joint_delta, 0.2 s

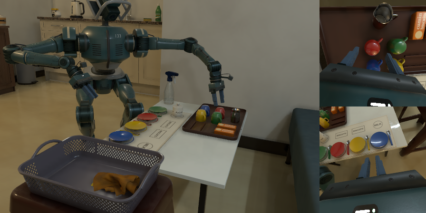R joints 74 59 -85 122 -114 43 18, 467 -116 176, 45 54 -71, 77 -64 0, 17. L joints 94 82 -112 81 84 -59 -143, 440 593 94, 22 15 -96, 57 -82 0, 77. Torso joints 15. Base. Camera 1752 -201 543, -90 30 -31, 30 95 4

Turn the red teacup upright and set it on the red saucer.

L493496498493503509498500 B500500500
